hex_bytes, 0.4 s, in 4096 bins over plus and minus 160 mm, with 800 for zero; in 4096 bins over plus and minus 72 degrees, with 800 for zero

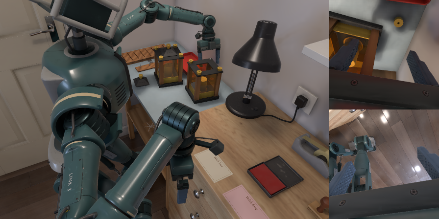R 32 564 366, 0 100 -1, 13 -1 -99, 110. L 235 696 1150, 11 95 -29, 94 0 33, 86. Base. Camera 1597, 0 67 75, 100 0 0

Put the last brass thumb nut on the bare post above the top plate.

8008008008008008000008AF7F9A37800800800382800800800
